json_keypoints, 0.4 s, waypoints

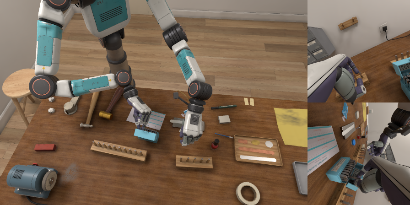R 511 -174 99, 43 -60 -68, 83 56 3, 0, tips 15 45 122, 16 62 122, 7 34 72, -8 29 64, -17 31 56. L 670 -74 102, 0 -37 -93, -75 61 -25, 2, tips 17 -33 104, 18 -63 104, 7 -36 86, -8 -31 78, -18 -32 70. Camera 902 -345 896, -47 31 -83, 60 80 -5
{"right": {"points": [460.2, -102.0, 180.5, 503.2, -179.5, 99.0, 519.8, -168.4, 99.6], "thumb": [15.4, 45.1, 121.7], "index": [15.7, 62.4, 122.3], "middle": [6.7, 34.2, 72.3], "ring": [-7.6, 28.9, 63.9], "little": [-17.0, 31.0, 56.1]}, "left": {"points": [669.6, -29.4, 213.7, 661.8, -66.9, 99.5, 678.5, -80.6, 105.0], "thumb": [17.2, -32.5, 104.0], "index": [18.2, -63.1, 104.3], "middle": [6.7, -36.4, 86.3], "ring": [-8.5, -31.2, 78.1], "little": [-18.2, -32.1, 70.4]}}

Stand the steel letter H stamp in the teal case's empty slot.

{"right": {"points": [459.4, -101.8, 174.4, 502.9, -179.5, 93.3, 519.5, -168.4, 94.1], "thumb": [15.7, 56.7, 116.8], "index": [17.3, 53.4, 120.1], "middle": [6.8, 33.9, 71.5], "ring": [-7.8, 29.1, 63.0], "little": [-16.6, 31.1, 56.6]}, "left": {"points": [669.7, -29.2, 213.8, 661.8, -66.8, 99.5, 678.7, -80.6, 105.1], "thumb": [17.2, -32.4, 104.0], "index": [18.3, -63.5, 104.5], "middle": [6.7, -36.0, 85.7], "ring": [-8.5, -31.1, 77.5], "little": [-17.9, -32.2, 71.0]}}
